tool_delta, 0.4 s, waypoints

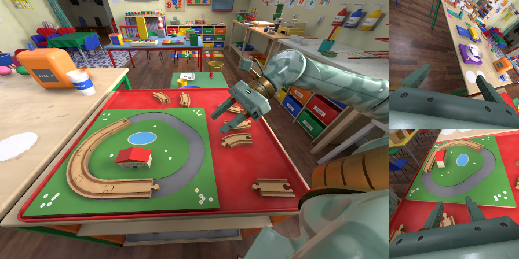R 73 251 285, -74 63 -24, -32 -1 95, 53. L -466 40 -254, -74 50 45, 33 -32 89, 110. Base. Head -40 45. Camera 1064, 0 70 71, 100 0 0

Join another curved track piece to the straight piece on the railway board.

R442465447490498509500 L500500500 B500500500
